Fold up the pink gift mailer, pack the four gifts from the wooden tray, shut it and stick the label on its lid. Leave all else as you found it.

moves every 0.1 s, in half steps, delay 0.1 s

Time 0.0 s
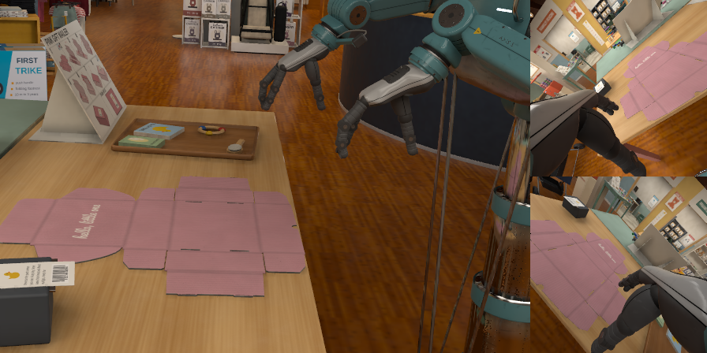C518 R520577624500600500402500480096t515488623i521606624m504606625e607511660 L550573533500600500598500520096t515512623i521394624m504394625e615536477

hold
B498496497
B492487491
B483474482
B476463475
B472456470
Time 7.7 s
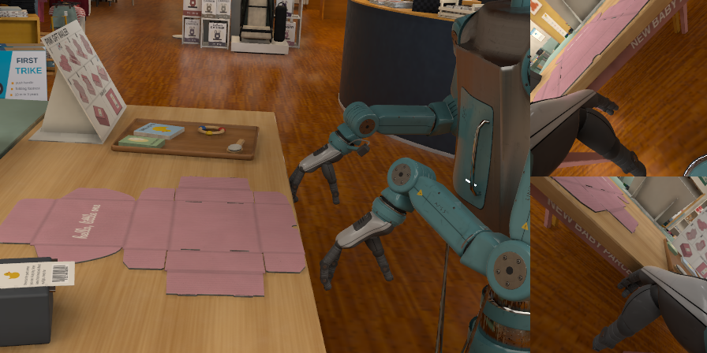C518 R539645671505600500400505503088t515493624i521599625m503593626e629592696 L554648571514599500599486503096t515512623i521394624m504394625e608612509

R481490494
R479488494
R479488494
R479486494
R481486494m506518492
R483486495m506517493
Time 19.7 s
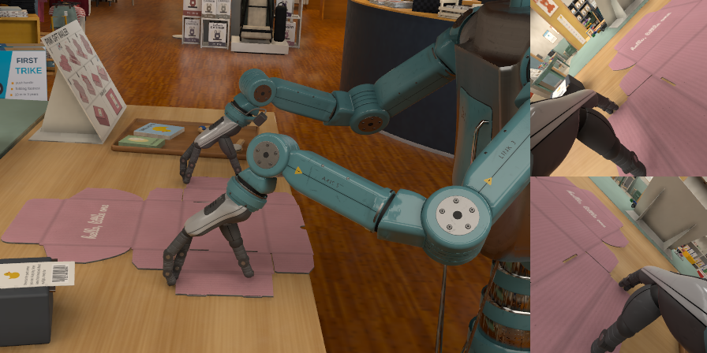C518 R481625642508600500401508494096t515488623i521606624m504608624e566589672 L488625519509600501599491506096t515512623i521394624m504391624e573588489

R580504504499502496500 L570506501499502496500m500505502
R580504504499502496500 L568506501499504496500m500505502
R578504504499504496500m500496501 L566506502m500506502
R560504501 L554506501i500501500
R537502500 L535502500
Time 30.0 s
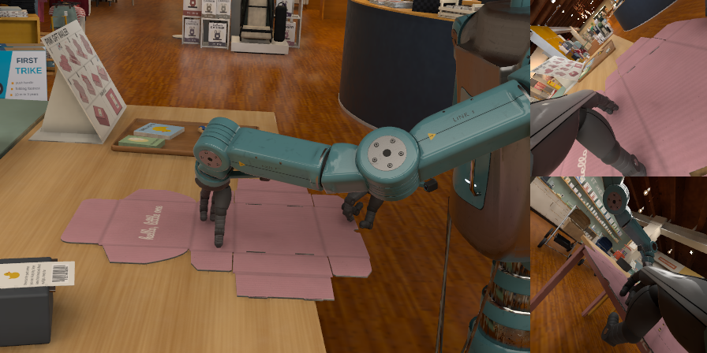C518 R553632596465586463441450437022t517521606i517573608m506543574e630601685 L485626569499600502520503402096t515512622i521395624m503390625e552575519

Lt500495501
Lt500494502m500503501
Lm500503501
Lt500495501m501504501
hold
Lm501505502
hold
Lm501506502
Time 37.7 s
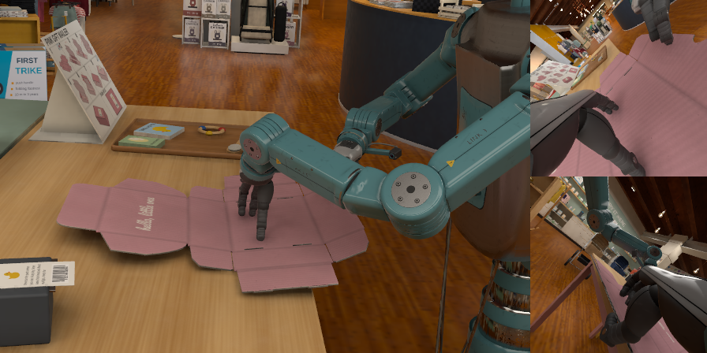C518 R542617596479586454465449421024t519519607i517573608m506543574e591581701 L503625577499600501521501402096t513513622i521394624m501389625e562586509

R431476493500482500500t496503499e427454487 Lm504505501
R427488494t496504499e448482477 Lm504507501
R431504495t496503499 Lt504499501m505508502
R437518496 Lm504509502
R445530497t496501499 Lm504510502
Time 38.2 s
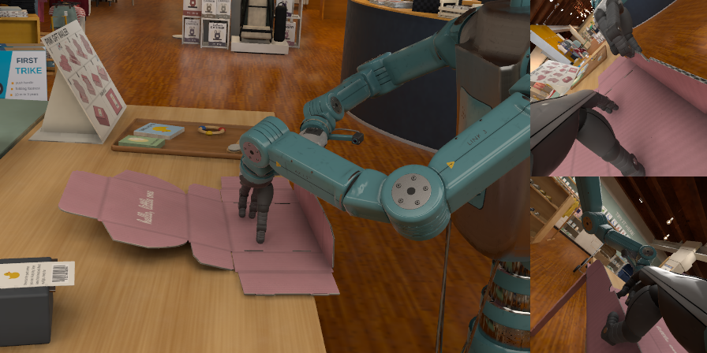C518 R526613595486587452474450417021t518522606i517573608m506543574e575573698 L504626576499600502521502402096t514512623i521394624m503388624e562587509

R455536498 Lm503511502
R473528499t496499500
R490512499499500502500t496498501 Lt504498501m502511503
R514494502 Lm502511502
R539474503t495497501 Lm501510502
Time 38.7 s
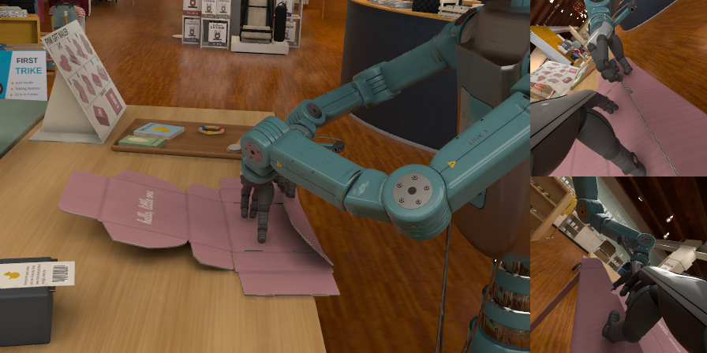C518 R517618595485587452474450417019t517524605i517573608m506543574e572577693 L504626577499600502521502402096t515512623i521394624m505392625e562587509

R558464502498500499500t497496501
R567468505501502498500 Lm500509502
R559470513502508492500t500498500 Lm500509502
R542464520504516485500
R524462526506522481500t502500500 Lm499509502
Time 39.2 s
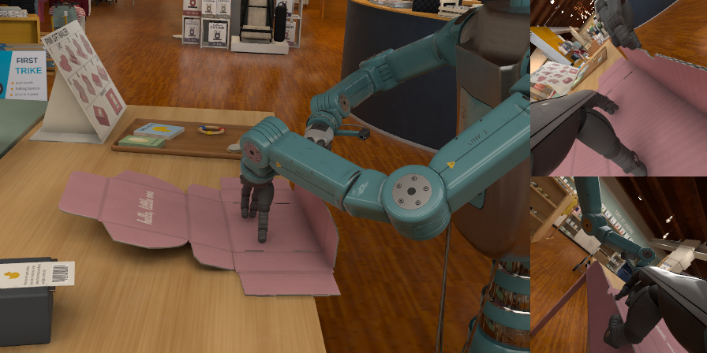C518 R531610597485587454471451418023t513520607i517573608m506543574e578570702 L504626577499600502520503402096t516513623i521394624m506394625e562587509

R511464528506524479500t503501500 Lt501498500
R506466529506524479500
R505466526507522481500
R503478518506514487500 Lt500498501m499508502
R500492506502506494500
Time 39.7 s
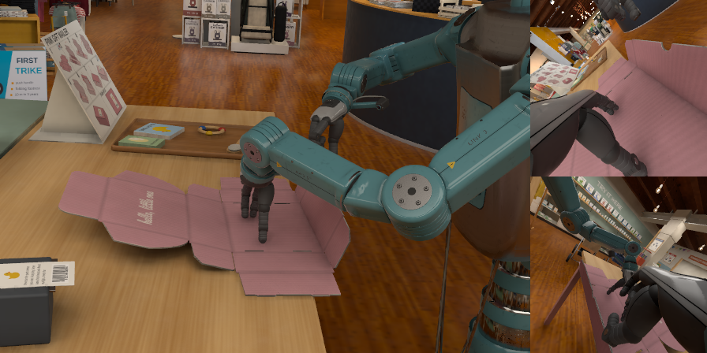C518 R536600605492592462446464424022t516521606i517573608m506543574e583565707 L504626577499600503520503402096t517512623i521394624m505394625e562587509

Lt499498501
Lm499507502
hold
R498502499
hold
R499502498 Lt499499500
Lm499506502
R498502499
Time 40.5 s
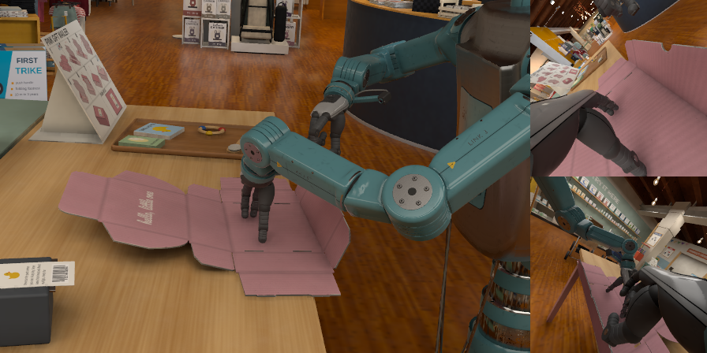C518 R536599605493592462443465425022t516521606i517573608m506543574e583565707 L504625577499600503520503402096t516512623i521394624m504395626e562587509

hold
hold
Lm500505501
Lt499498500
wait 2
Lm500505502
Lt499497501
Lm500504502
Lt500497501
Lt500497500
Lt500496500
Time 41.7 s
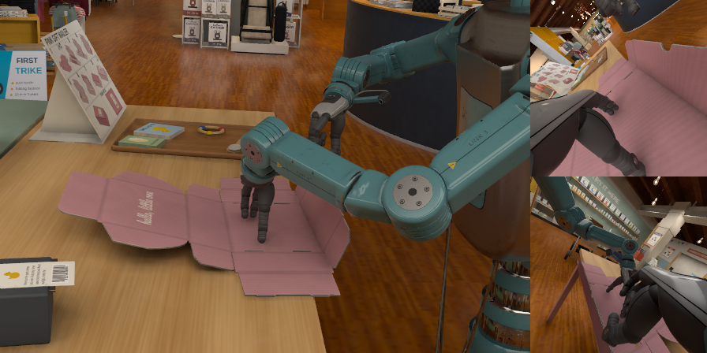C518 R536599605493592462443465425022t516521606i517573608m506543574e583565707 L504625576499600503520503402096t515511623i521394624m504394626e562587509

Lm499504501
Lt500497500
hold
hold
Lt501499501m500505501
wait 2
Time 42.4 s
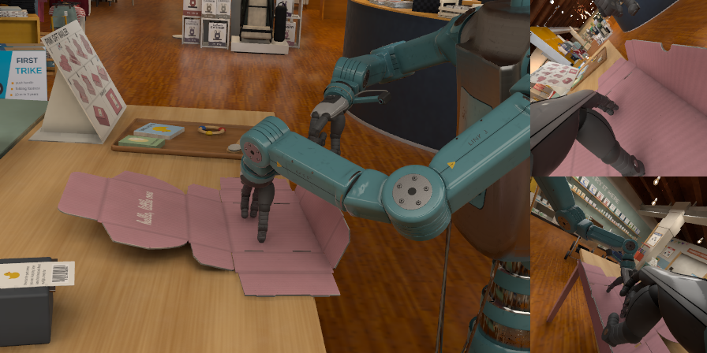C518 R536599605493592462443465425022t516521606i517573608m506543574e583565707 L504625577499600502520503402096t515509623i521394624m504394625e562587509

Lt501498500
hold
Lm500504501
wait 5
Lt501498501
hold
hold
Lt502498500
Lm500504502
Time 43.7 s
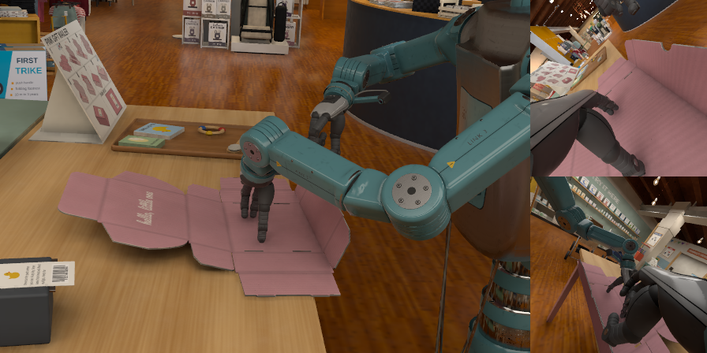C518 R536599605493592462443465425022t516521606i517573608m506543574e583565707 L504626577499600502520502402096t515509623i521394624m504394625e562587509

hold
Ri500501501
Rt501497506i499506508m500500508 Lm499504502
Rt503487515i500517516m499509529
Rt501476516i502527514m498537546
Rt499472509i505521507m498560539
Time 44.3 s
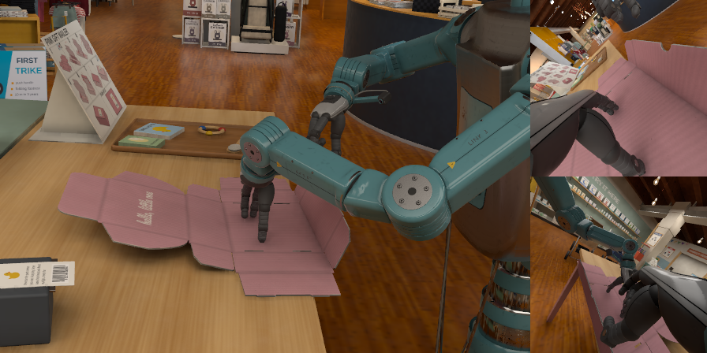C518 R536599605493592462443465425039t519512618i516586621m505546595e583565707 L504625576499600503520503402096t516509622i521394624m504394626e562587509

Rt499480503i504513501m499553520
Rt498490500i503505500m500526503 Lt501499501
Rt498497500i501503500m500510500 Lm499504501
Rt498499500
hold
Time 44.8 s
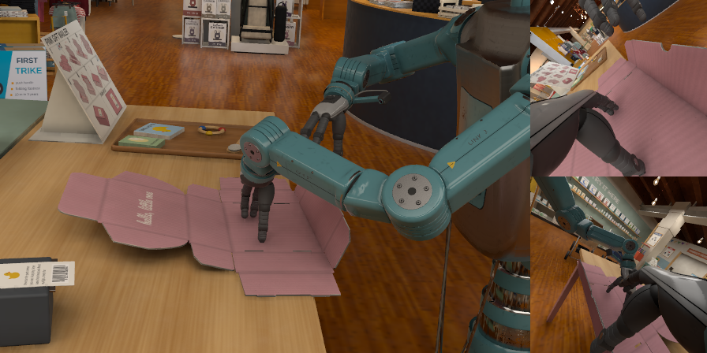C518 R536599605493592462443465425096t516488623i521605624m504605626e583565707 L504625577499600502520503402096t516509623i521394624m504394626e562587509

Rm500500499 Lt500499500
Re507522496 Lm500503501
Re516544488
Re521552483
Re521554479
Re522558475
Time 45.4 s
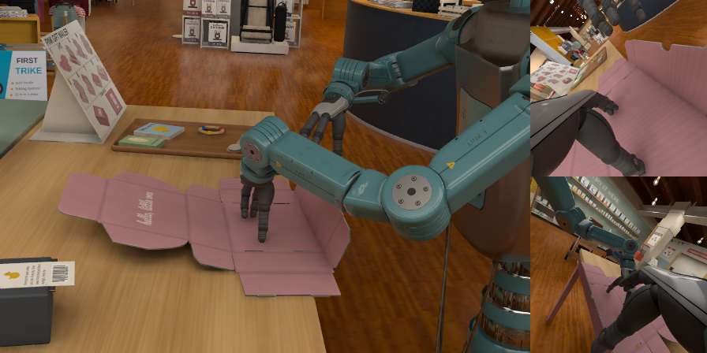C518 R536599605493592462443465425096t515488623i521606624m504606625e586572705 L504625577499600502520502402096t516509623i521394624m504394625e562587509

Re523560469 Lm500503500
Re524562461
Re523564455
Re524566446 Lm500503501
Re524564438
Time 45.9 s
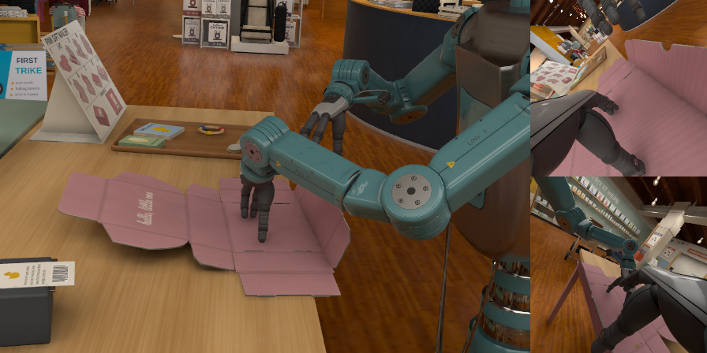C518 R536599605493592462443465425096t515488623i521606624m504606625e592589696 L504626577499600502520502402096t516509623i521394624m504394624e562587509

Re519550447 Lm500503502
hold
hold
hold
hold
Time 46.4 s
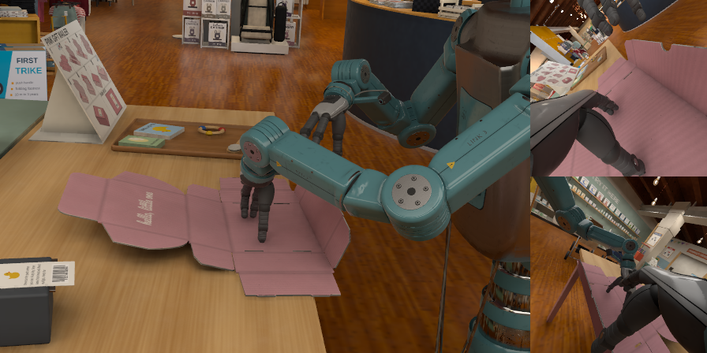C518 R536599605493592462443465425096t515488623i521606624m504606625e596599686 L504625577499600502520502402096t516509623i521394624m504394625e562587509

R475494514497508489500
R454488530493518475500
R444488536492522471500 Lt500499500
R444488536492522471500
R444488536494522471500e465488492
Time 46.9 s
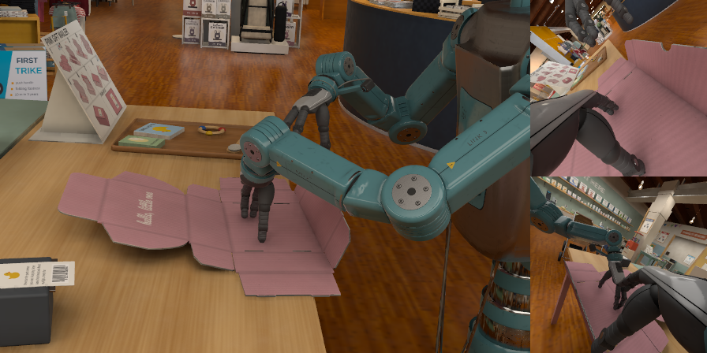C518 R527597611504591458429473435096t515488623i521606624m504606625e591597686 L504625576499600502520502402096t516509623i521394624m504394625e562587509

R444488536494522471500 L501514498496498499500
R446488537492522471500 L495498503495490505500
R446488537492522471500 L489482509494484513500
R446488537494522471500 L495480517493486523500t500502501m499502501
R448488535494522471500 L510488524491494533500t500504500m500498499
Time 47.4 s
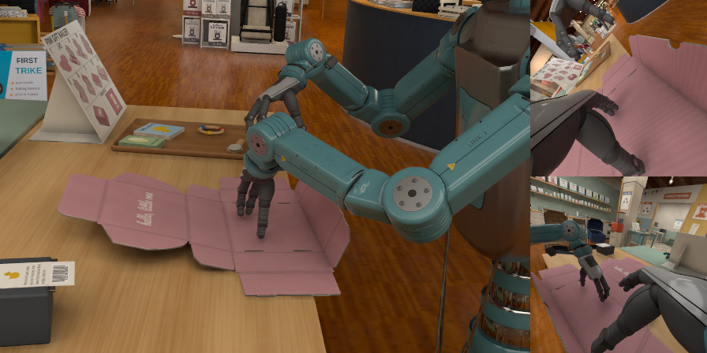C518 R513593621519584449413491452096t515488623i521606624m504606625e581592685 L502623578492600499527502404096t516508623i521394624m504396626e563587508

R448488535494522471500 L517496528490498535500
R446490535494522471500 L519500528492500535500t500502500
R447494533491522473500 L519506526492502535500m500499500
R446498528491524474500 L518514524491502533500m500499500
R445504526493526475500 L513524520493500523500
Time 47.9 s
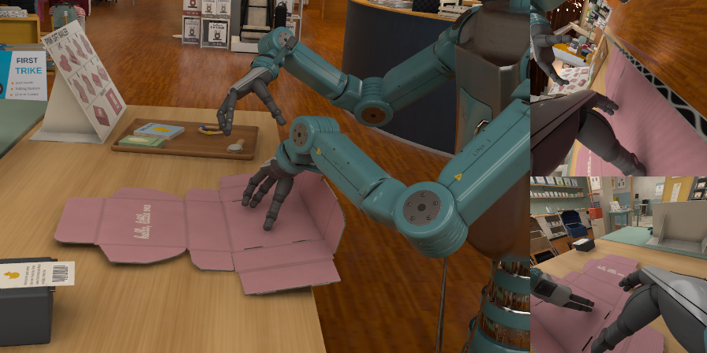C518 R499590629529573438405514471096t515488623i521606624m504606625e571586683 L506623584461592491528503404096t515513623i521394624m504394625e568593507

R444510519492526477500 L505530512498500514500
R444516513491528479500 L501520504
R443522509491530481500 L501512498
R441530504490532483500 Lt502498501
R442534498490532485500 Lt502497501
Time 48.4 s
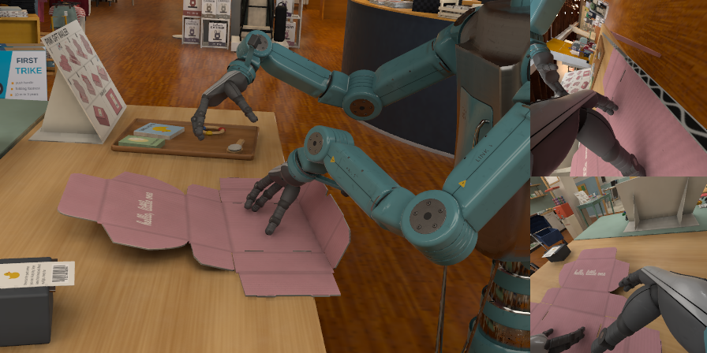C518 R484593633526560425406532494096t515488623i521606624m504606625e563581678 L507626587452587490528504404096t514514622i520394624m504394625e572596509

R443536494490532485500
R443538494492532485500 Lt503497501i502500500
R443538494492534485500 Lt503496502
R444542492492532485500 Lt504496502i502501500
R449548488491530487500 Lt504495502
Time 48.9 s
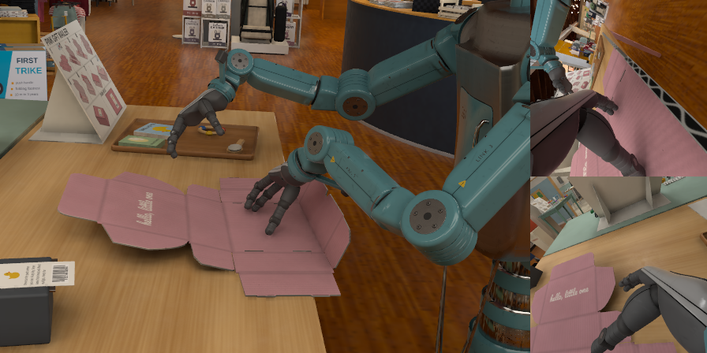C518 R468603631510550414413547517096t515488623i521606624m504606625e558579670 L507626587452587489528504404096t514514622i520394624m504394625e572596509

R459554482493526490500 Li502503501
R477554473495516495500 Li502506503
R490548462 Lt504495502i502508503
R493530450 Li502507502
R494510442 Lt505494502i502506501
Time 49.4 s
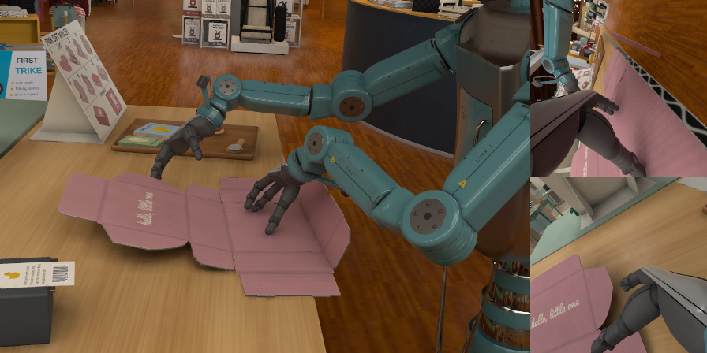C518 R461615624500545411420553527096t515488623i521606624m504606625e554579661 L507626587452587490528504404096t514514622i521397625m504394625e572596509

R502496442499494504500 Li502503500
R515488448495486509500 Li502501500
R529484458490478514500 Li502498499
R537482473487472517500i501498501 Lt503493503i502496499
R537486486485470516500 Li503495498
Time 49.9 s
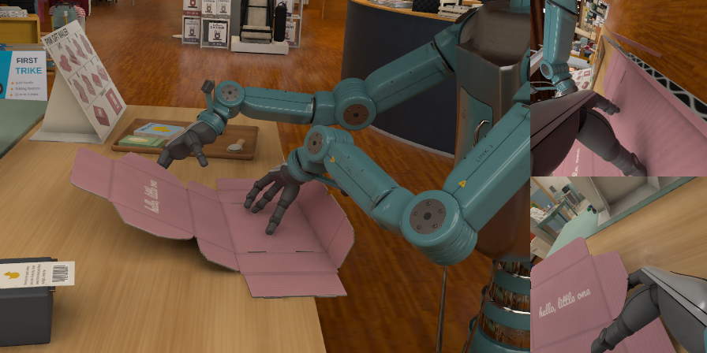C518 R465613611507541409414548515096t515488623i520607623m504606625e555582656 L507626587452587490528504404096t516514622i520401626m504394625e572596509

R533490493485470516500i501497501 Lt503492502i503494498
R530496496485468516500 Li503494498
R531498501485468515500 Li503493498
R534498506485468515500 Lt504494503i503492497
R538502511487468515500 Lt503495502i503492497
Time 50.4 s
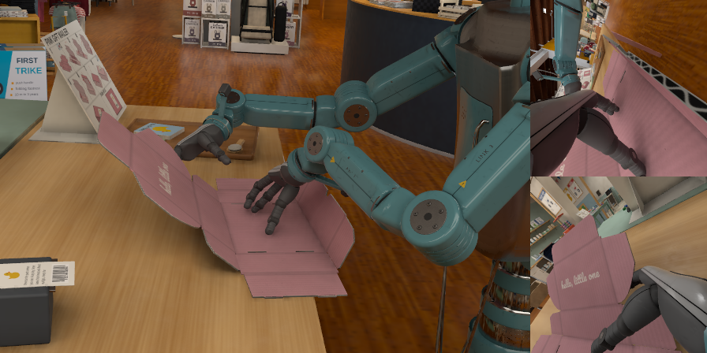C518 R475610610528531409408534484096t515488623i521605624m504606625e556583657 L507626587452587490528504404096t516511623i521397625m504394625e572596508

R541506516489468516500
R543508518491468518500
R546510520490468520500i501499500 Li502495498
R549510518492470521500 Lt504495502i502495498
R551504517495474517500i501497501 Lt504495501
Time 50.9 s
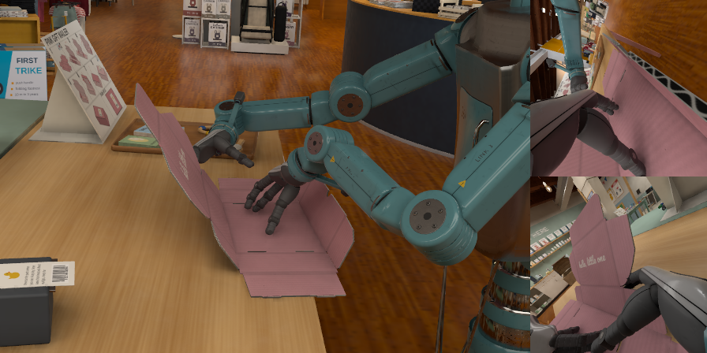C518 R487612615548528417412516455096t515488623i521607623m504606625e553578658 L507626587452587489528503404096t516511623i522394624m504394625e572596509

R552496515496476513500i500494502
R555496512498484508500i500491503 Lt503494501i500497499
R556502508i500489503 Lt501494501i499498499
R557510506i500488504m500500501 Lt501493502i499499500
R551516504i499489503 Lt502493502i499501500
